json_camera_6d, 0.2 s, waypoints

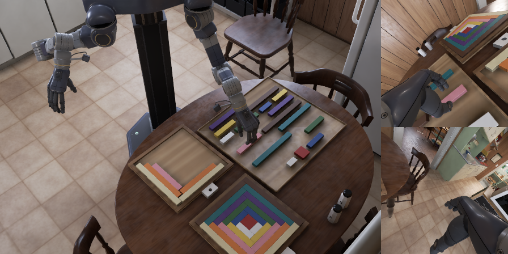R -499 -109 1657, 5 64 76, -28 74 -61, 96, tips 15 -12 123, 21 106 124, 4 106 125, -13 107 122, -28 104 102. L 233 46 1735, 4 67 74, -60 -57 56, 32, tips 15 -24 124, 24 -70 126, 7 -71 125, -10 -40 66, -21 -39 60. Base. Camera 1434, -5 -64 -76
{"right": {"position": [-0.499, -0.109, 1.657], "rotation": [0.958, 0.187, -0.218, -0.283, 0.742, -0.607], "gripper": 0.096, "thumb": [0.015, -0.012, 0.123], "index": [0.021, 0.106, 0.124], "middle": [0.004, 0.106, 0.125], "ring": [-0.013, 0.107, 0.122], "little": [-0.028, 0.104, 0.102]}, "left": {"position": [0.233, 0.046, 1.735], "rotation": [-0.799, 0.468, -0.377, -0.600, -0.574, 0.557], "gripper": 0.032, "thumb": [0.015, -0.024, 0.124], "index": [0.024, -0.070, 0.126], "middle": [0.007, -0.071, 0.125], "ring": [-0.010, -0.040, 0.066], "little": [-0.021, -0.039, 0.060]}, "base": [0.000, 0.000, 0.000]}

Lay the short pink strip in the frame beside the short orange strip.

{"right": {"position": [-0.499, -0.109, 1.657], "rotation": [0.958, 0.187, -0.219, -0.283, 0.743, -0.607], "gripper": 0.096, "thumb": [0.015, -0.012, 0.123], "index": [0.021, 0.106, 0.124], "middle": [0.004, 0.106, 0.125], "ring": [-0.013, 0.107, 0.122], "little": [-0.028, 0.104, 0.102]}, "left": {"position": [0.252, 0.042, 1.743], "rotation": [-0.743, 0.531, -0.407, -0.668, -0.541, 0.512], "gripper": 0.032, "thumb": [0.015, -0.024, 0.125], "index": [0.024, -0.070, 0.126], "middle": [0.007, -0.071, 0.125], "ring": [-0.010, -0.040, 0.066], "little": [-0.021, -0.039, 0.060]}, "base": [0.000, 0.000, 0.000]}
